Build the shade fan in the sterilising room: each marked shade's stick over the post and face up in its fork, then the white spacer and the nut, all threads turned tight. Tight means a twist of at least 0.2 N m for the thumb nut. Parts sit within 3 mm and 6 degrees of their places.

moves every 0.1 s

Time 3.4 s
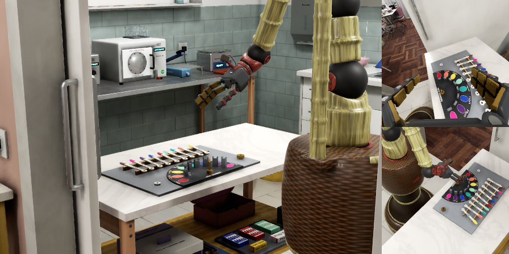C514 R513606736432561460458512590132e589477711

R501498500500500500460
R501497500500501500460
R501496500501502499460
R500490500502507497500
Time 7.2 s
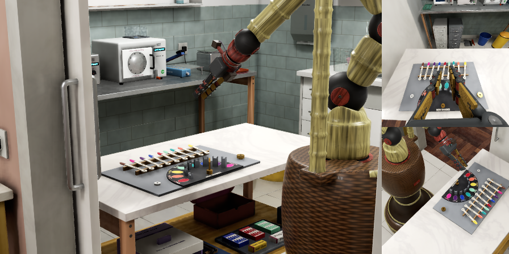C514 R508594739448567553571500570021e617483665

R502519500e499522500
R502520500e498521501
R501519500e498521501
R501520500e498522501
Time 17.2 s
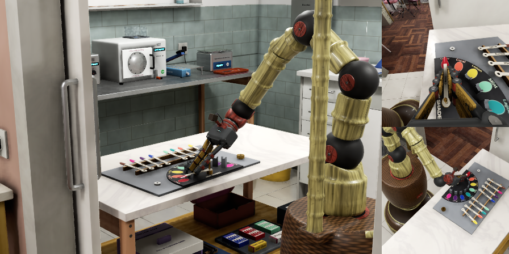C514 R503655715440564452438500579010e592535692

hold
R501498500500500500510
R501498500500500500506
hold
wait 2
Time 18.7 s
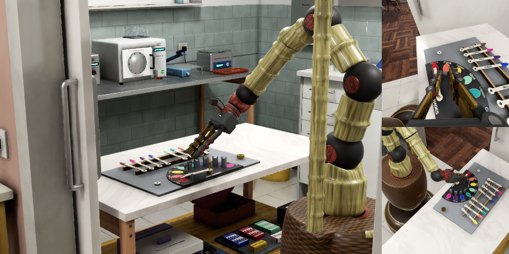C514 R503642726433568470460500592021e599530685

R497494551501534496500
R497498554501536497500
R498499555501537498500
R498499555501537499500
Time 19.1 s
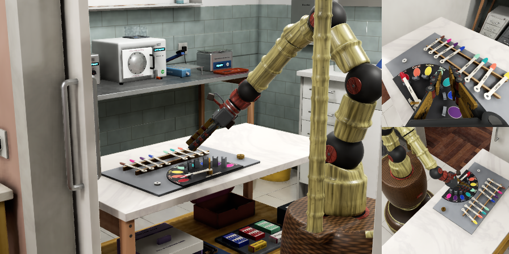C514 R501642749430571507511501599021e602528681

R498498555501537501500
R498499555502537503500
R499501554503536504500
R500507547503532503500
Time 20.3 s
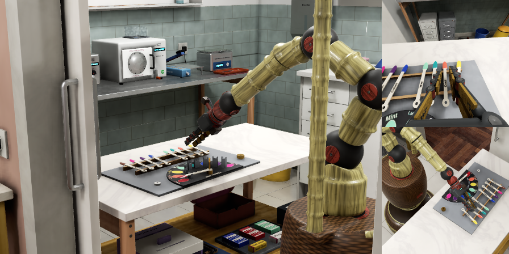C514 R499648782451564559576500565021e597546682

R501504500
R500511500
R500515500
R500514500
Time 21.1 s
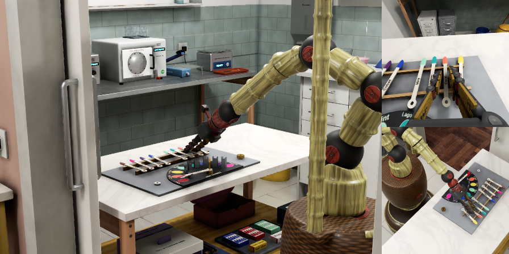C514 R499656782451565558576500565018e596553683

hold
hold
hold
hold
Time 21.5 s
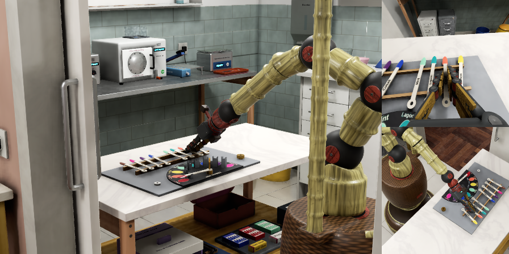C514 R499656782451565558576500565010e596553683

R501498500500500500496
hold
R502494500
R502489498500499500500
R502477493500496500500
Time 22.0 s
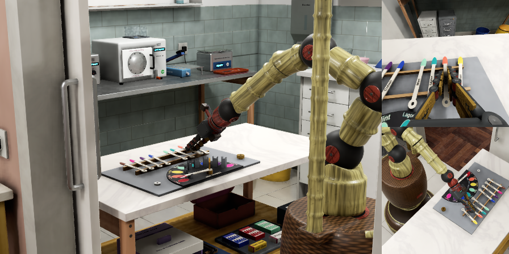C514 R499654782451564558576500565010e597551682

R501468485500493500500
R501465471500485500500
R502472456500477500500
R503483443499470500500
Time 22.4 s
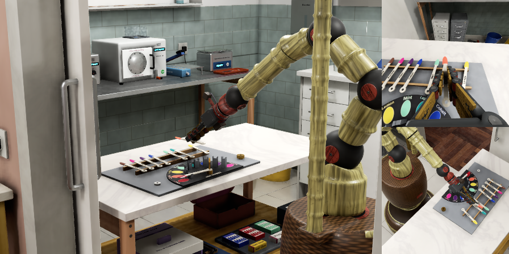C514 R499641771440564547561499579010e602537677

R503492436499467500500e516486488
R502498434499465500500e512494491
R503500433499465500500e507497494
R503499435499466500500e503497498
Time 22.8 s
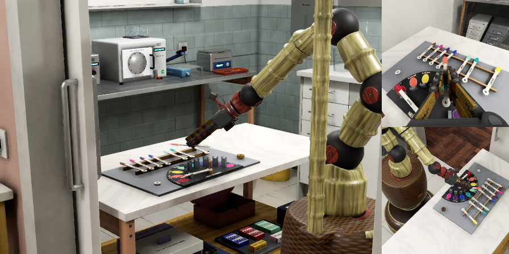C514 R500639743425564514517499598010e609533671

R504500439499467500500e499499501
R504502451498473500500
R503505465498481500500
R502505480499489500500
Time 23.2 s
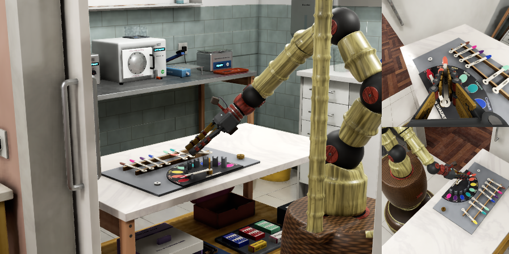C514 R501641723425564485480500598010e609533672

R501504491500495500500
R501501497500498500500
hold
hold
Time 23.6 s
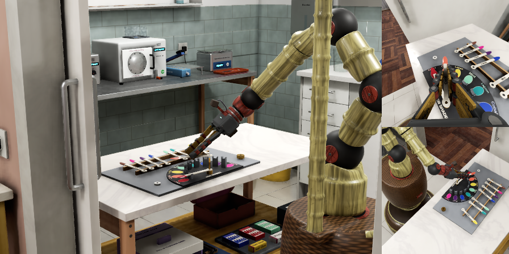C514 R501642720426565481475500597010e608533673

R502501500
R502504500
R501505499
R501505499
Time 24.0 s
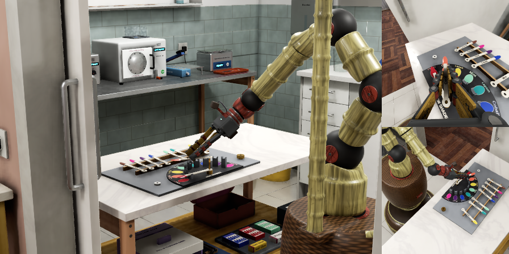C514 R501644720426565481476500597010e607534673

R501506500
R501508500
R501510500
R502511500
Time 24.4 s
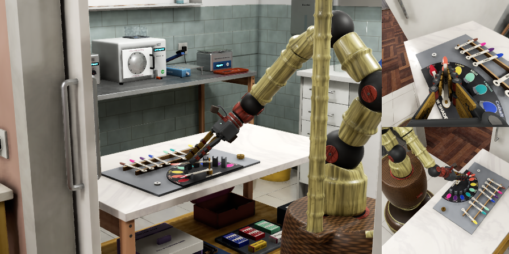C514 R501648720426565481475500597010e606535675

R502511500
R501510500
R501509499
R501506500
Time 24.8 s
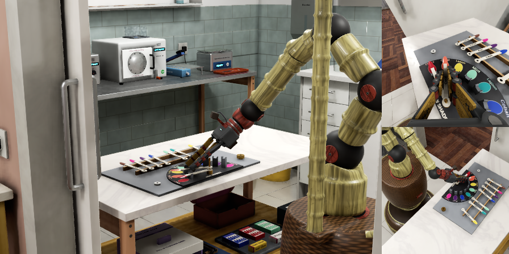C514 R501653720426565481475500597010e604537677

R502503500500500500500
R502500500
hold
hold
R501499500500500500510
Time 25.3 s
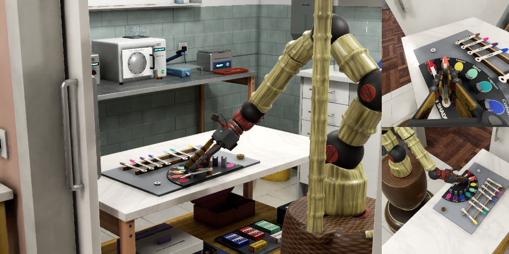C514 R501654720426564481475500597010e603538678

R501499500500500500506
hold
hold
hold
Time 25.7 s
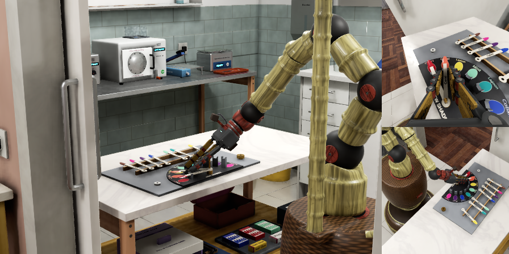C514 R501654720426565481475500597018e603538678

hold
hold
hold
R501496500
R501493500
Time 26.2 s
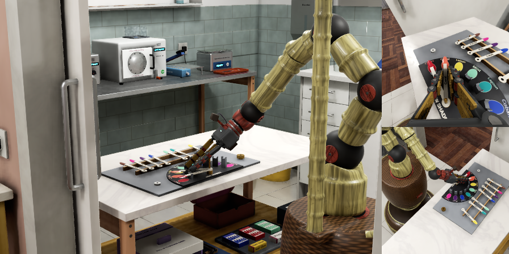C514 R501654720426565481475500597016e603537678

R502486501500501500505
R502477505500503499500
R502473514500507498500
R503476527501514497500
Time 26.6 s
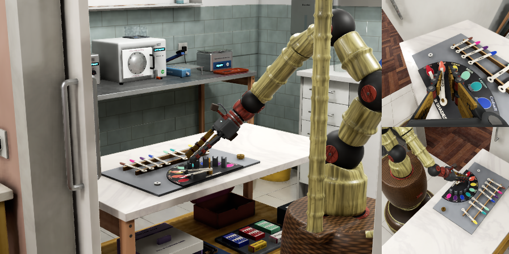C514 R501645725426566487483501599020e606534674

R504483540501521496500
R505491551500527496500
R506497557500530496500
R506498560500532497500
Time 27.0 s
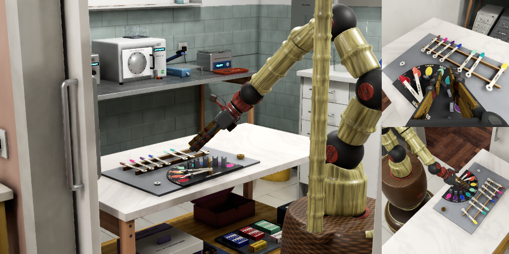C514 R503642747431571516522500597021e607530674

R506498560500533499500
R507499560501533501500
R507500559503533502500
R507502558504532503500
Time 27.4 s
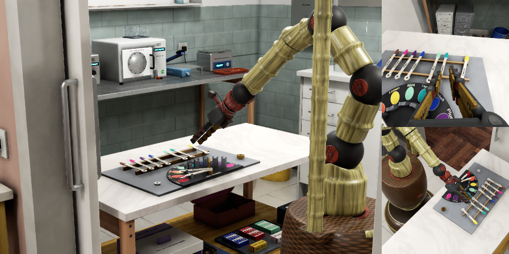C514 R505642772445569547564500576021e601530679

R507505552504529503500
R507511543504524503500
R505513530503518502500
R504510516502510501500
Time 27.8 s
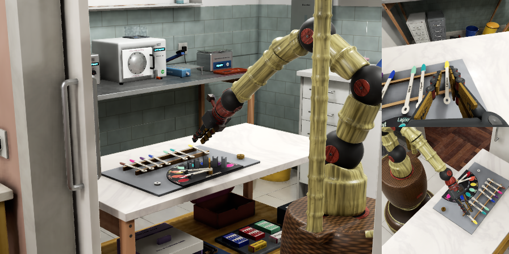C514 R507647789460565564585500553021e595540685

R502504507502505501500
hold
hold
hold
R501499500
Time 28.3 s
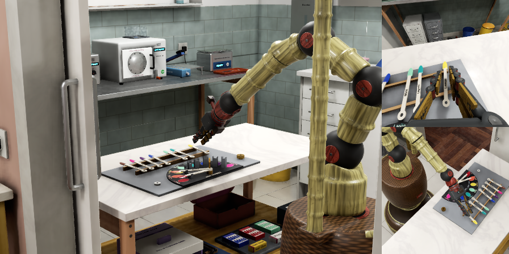C514 R507648790461564566586500551021e595543685

R501502500
R501507500
R501512500
R501515500
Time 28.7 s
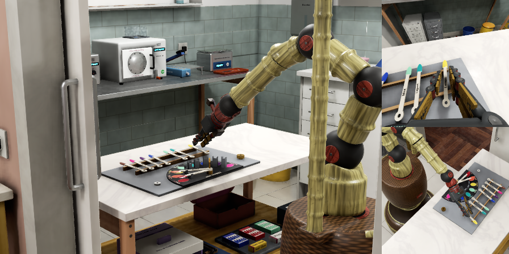C514 R507651790461564566586500551021e595546685

R501512499
R501507499
R501502500500500500486
hold
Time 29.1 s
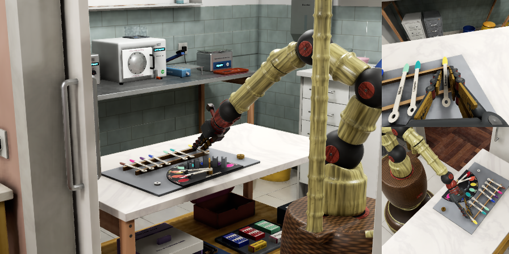C514 R507656790461564566586500551021e594549685

hold
hold
hold
hold
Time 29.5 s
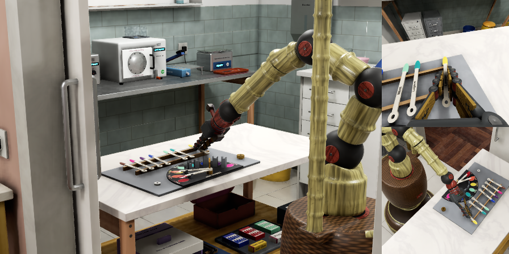C514 R507656790461564566586500551010e594549686

hold
R501498499500500500496
R501496499
R501492500
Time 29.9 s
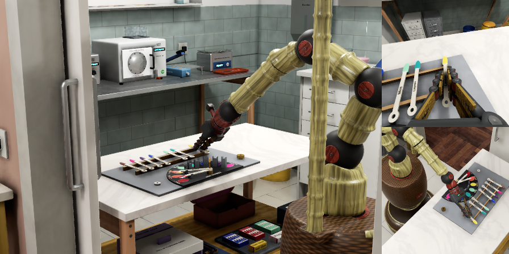C514 R506655790461564566586499551010e594549685

R501483496500498500500
R501471490500496500500
R499465477500491500500
R497468461499485500500
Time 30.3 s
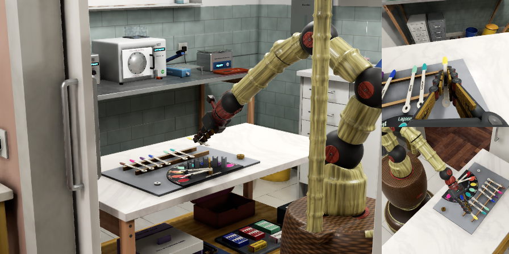C514 R506645785457564563582499557010e598541682

R496478447499479500500
R495488438499476500500
R494496434499474500500
R494499434499473500500
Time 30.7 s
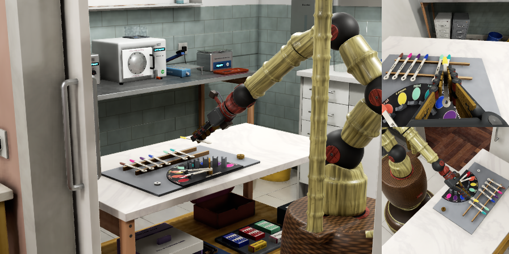C514 R504639760439564546560499580010e610537670

R495500434499473500500
R495499435499474500500
R496501443499477500500
R497504457499482500500
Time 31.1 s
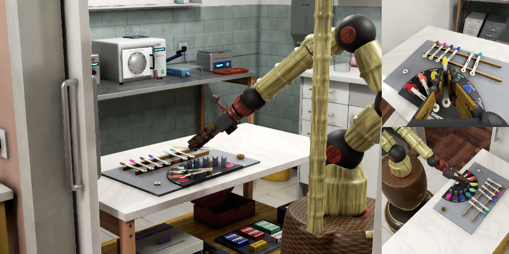C514 R501640734427564522528499596010e618538662

R499506472499488500500
R500505486499494500500
R501503495
R501501499500499500500
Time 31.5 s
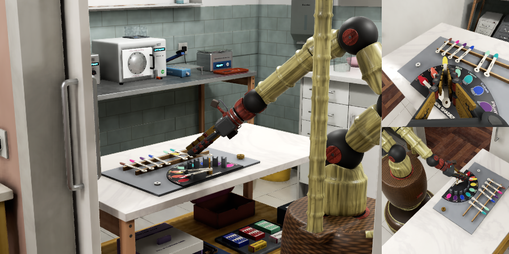C514 R501642726425565513518500598010e619539662

hold
hold
R501499500
R500501501
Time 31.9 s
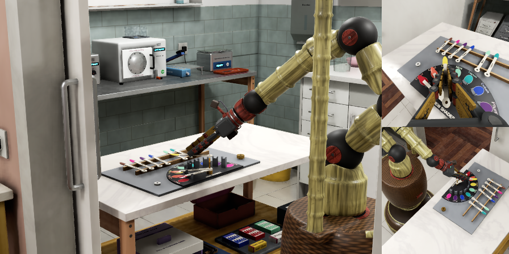C514 R501643726425565513517500599010e619539662

R500501501
R501501500
R502502499
R502504499
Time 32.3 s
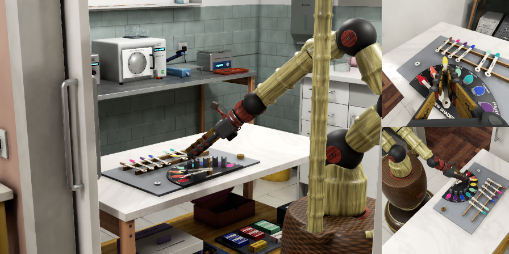C514 R500644726425565513517500599010e618540662

R501506500
R501508500
R501509500
R501510500500500500500
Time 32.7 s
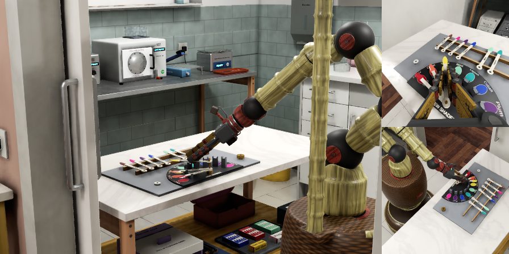C514 R500648726425565513517500599010e617542663

R502510500
R502510500
R501508500
R501505500
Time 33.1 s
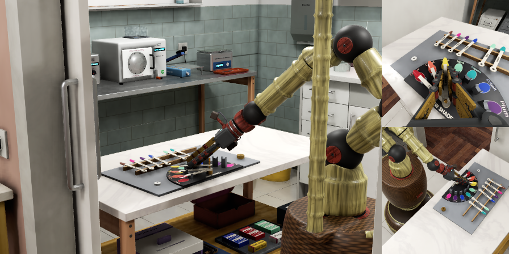C514 R501653726425565513517500599010e616545664

R501502500
hold
R501500500
hold
R501500500500500500500
R502499499501500504500
R503498499501500508500
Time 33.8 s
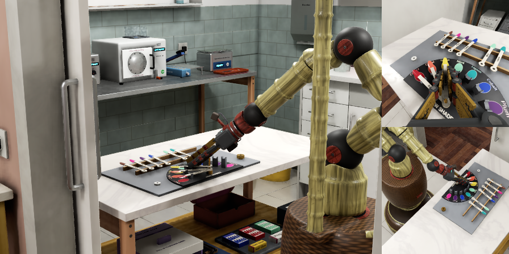C514 R501653726423563513517500599010e617548663

R502499500501500506500
R502500500
hold
hold
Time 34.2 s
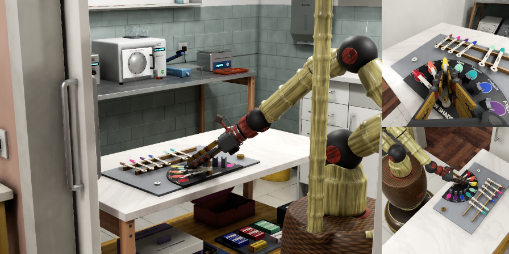C514 R501654726420559514517500599010e619552661

R501498500500500500510
R501498500500500501506
hold
hold
hold
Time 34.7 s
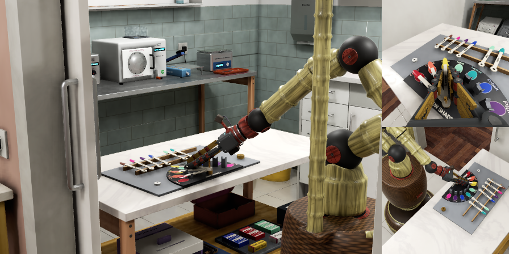C514 R501654726420558514517500599018e620552661

hold
hold
R501495500
R501490500500500500505
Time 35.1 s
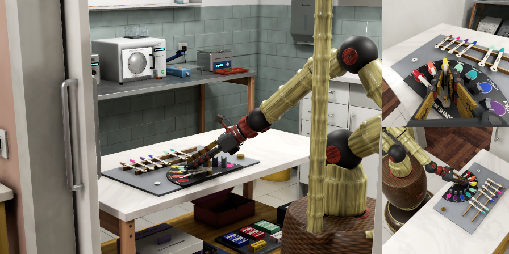C514 R501653726420558514517500599016e620552661

R500481504500502499500
R498474509500505498500
R493474521499510495500
R489482532498515493500
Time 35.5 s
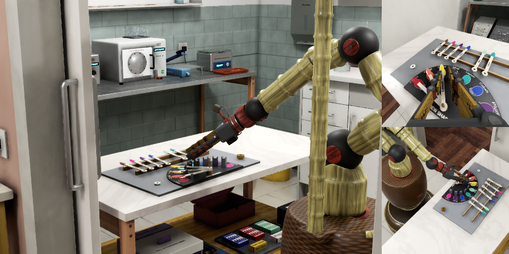C514 R500644731423561520525500597021e619544662

R486490537498517494500
R488496534498517496500e475486520
R490497532499517497500
R488497537500519498500
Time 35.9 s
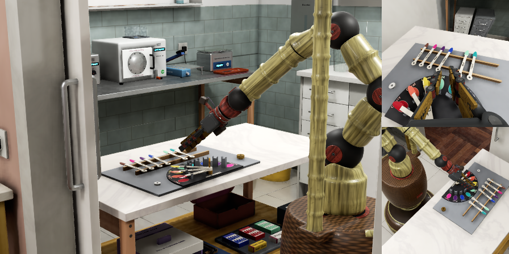C514 R494642746435567535548500588021e607535671

R484501546500523500500
R483506549501524502500
R486511543503522503500e464515522
R491512530503516503500
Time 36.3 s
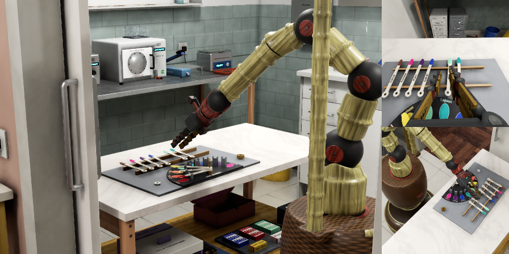C514 R486645765449567555573500568021e590534682

R495508516503509502500
R500503506502504501500
hold
R502499500
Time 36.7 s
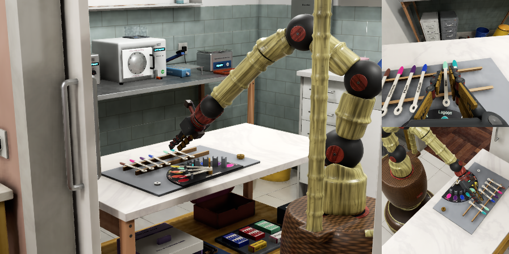C514 R485648770453565560579499562021e586538684

hold
hold
hold
R501504500
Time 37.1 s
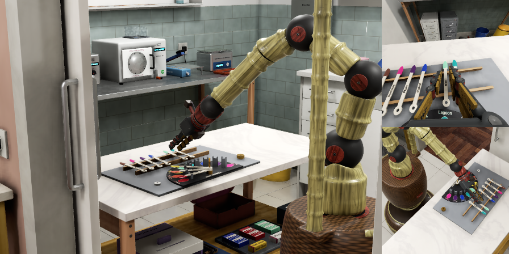C514 R485648770453564560579499562021e586538684

R501510500
R501514500
R501513500
R501509500
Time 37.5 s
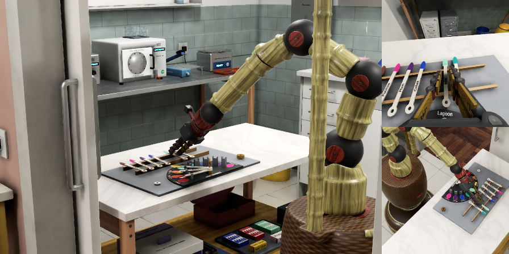C514 R484654770453564560579499562021e585542685

R501504500500501500486
R501500500
hold
hold
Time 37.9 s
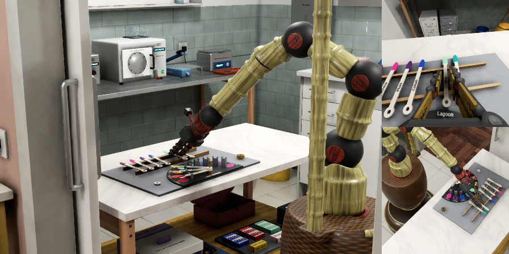C514 R484656770454565561579499561021e584543685

hold
hold
hold
hold
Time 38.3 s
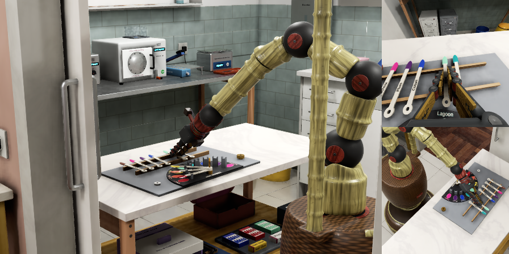C514 R484656770454565561579499561010e584543685

hold
hold
R502498500500500500496
R502495500
